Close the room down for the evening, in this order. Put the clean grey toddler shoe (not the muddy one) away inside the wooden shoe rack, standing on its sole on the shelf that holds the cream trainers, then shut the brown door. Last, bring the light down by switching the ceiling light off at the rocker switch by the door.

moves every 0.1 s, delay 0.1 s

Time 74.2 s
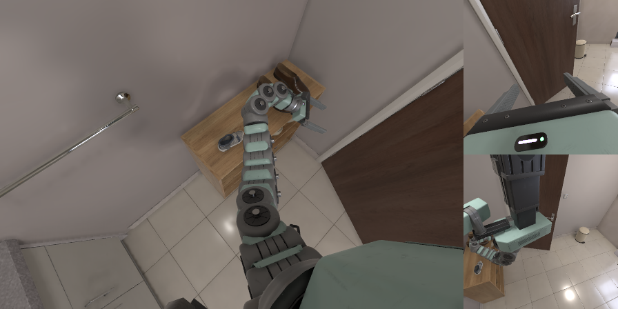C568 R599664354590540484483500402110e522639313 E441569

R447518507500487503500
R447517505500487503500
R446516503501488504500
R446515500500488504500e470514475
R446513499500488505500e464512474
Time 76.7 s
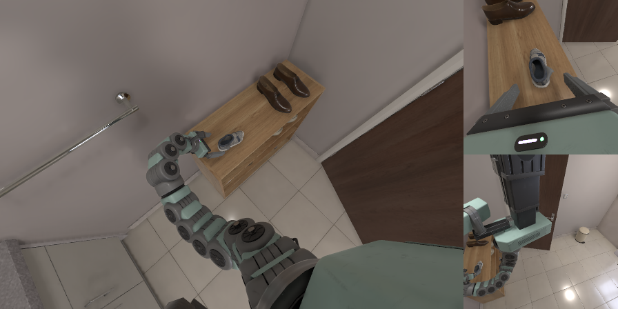C568 R482696340553577537557500418110e461646262 E441569

R511523506500499500500
R512526507
R512526507500499500500
R511523508500499500495
R510520509
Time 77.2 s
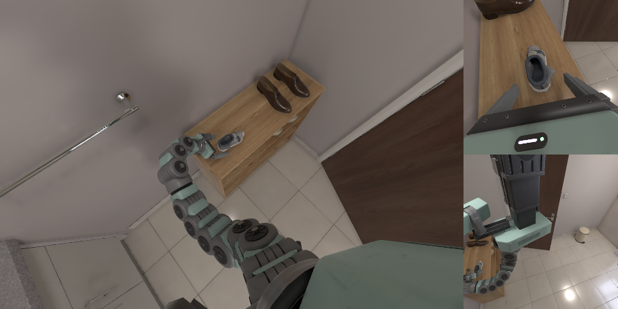C568 R487707343553576537558500418110e466652264 E441569

R510519509500499501492
R509516508
R507512507
R503506504
R501502501
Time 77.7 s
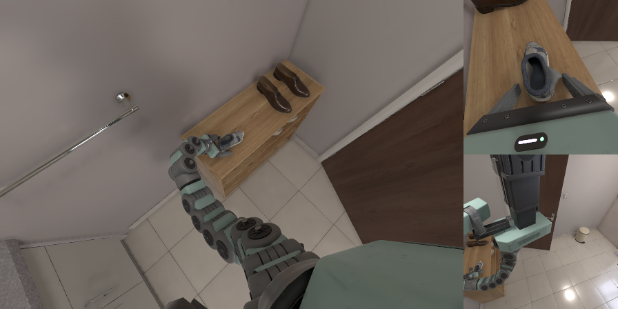C568 R492717348552577538559500419102e471656268 E441569

hold
R500500500500500500460
R500500500500500500460
R500500500500500500460
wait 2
R500500500500500500460
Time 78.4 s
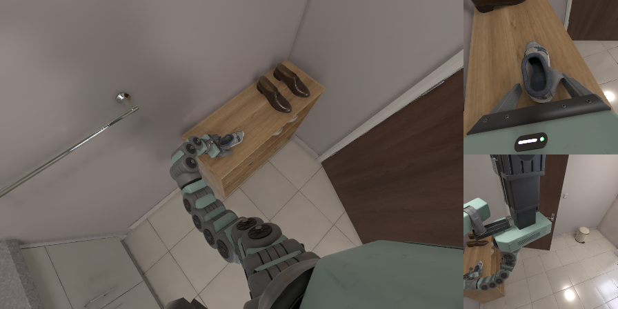C568 R492717348552577538559500419092e472656269 E441569

R500500500500500500460
R500500500500500500464
hold
hold
hold
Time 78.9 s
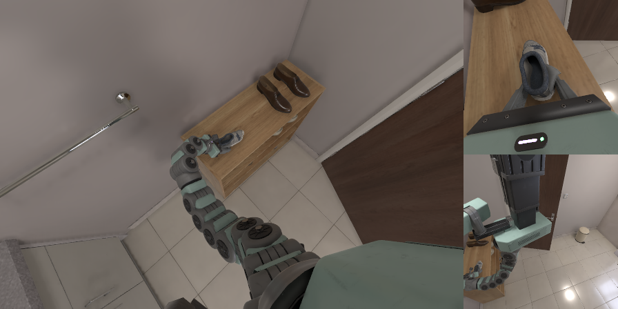C568 R492717348552577538559500419061e472656268 E441569

hold
hold
hold
hold
R499490498
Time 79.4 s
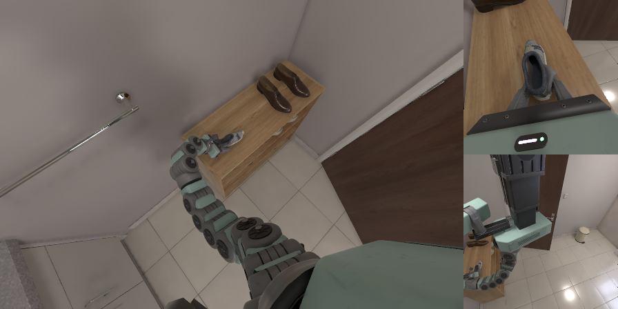C568 R492717348552577538559500419051e472656268 E441569

R500480495500499499500
R508477489502497497492
R518480481503495495500e502505465
R530488472505493492500e511514451
R536496467507492490500e522522441
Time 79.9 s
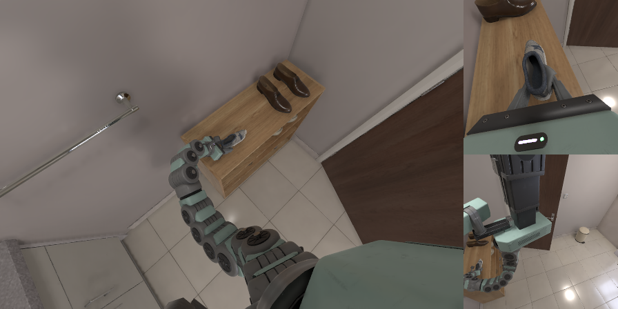C568 R497708342552574543563500423050e471656259 E441569

R540501464507490489500e531524437
R539503465507489489500e535521438
R538507465506489490500
R535513465505487490500
R532520468504485492500
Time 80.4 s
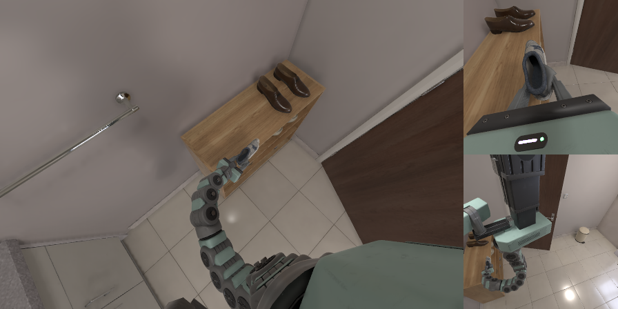C568 R517710323554558561577496436050e488666227 E441569

R528527469503484493500
R524530472502483495500
R520532474500482497500
R514533476498482498500
R509533479497482499500
